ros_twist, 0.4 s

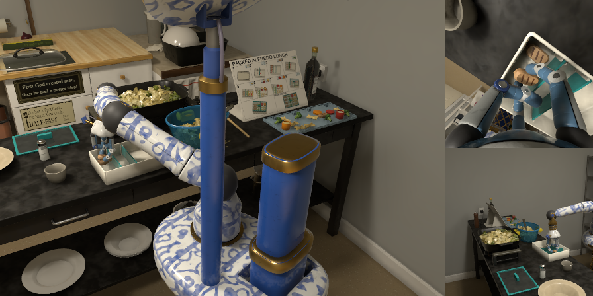R 652 16 898, 6 21 -98, -20 -95 -22, 34, tips 0 29 103, 20 11 148, -20 10 148. Base. Camera -561 684 1690, 58 -65 -50, -74 -67 2

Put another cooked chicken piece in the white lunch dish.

twist: {linear: {x: 0.001, y: 0.000, z: -0.065}, angular: {x: 0.01, y: -0.02, z: 0.00}}
gripper: {position: 0.018}
thumb: {thumb_x: 0.000, thumb_y: 0.000, thumb_z: 0.000}
index: {index_x: 0.000, index_y: 0.000, index_z: 0.000}
middle: {middle_x: 0.000, middle_y: 0.000, middle_z: 0.000}
cmd_vel: {linear: {x: 0.000, y: 0.000}, angular: {z: 0.000}}
